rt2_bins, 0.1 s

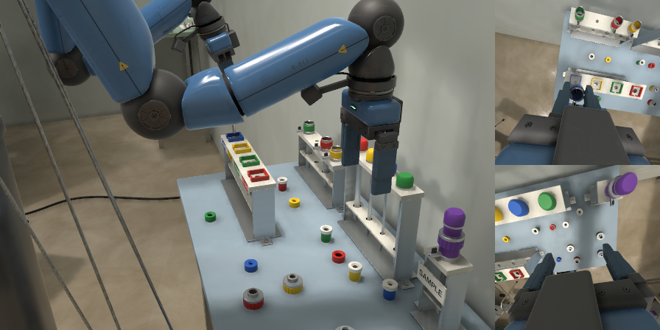R 519 -276 247, 0 0 -100, 0 -100 0, 94. L 414 203 275, 30 0 -95, 0 -100 0, 29. Base. Camera 191 -887 584, 20 88 -43, 97 -24 -4

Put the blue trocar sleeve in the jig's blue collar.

0 128 128 128 128 128 128 0 128 128 126 128 128 128 255 128 128 128
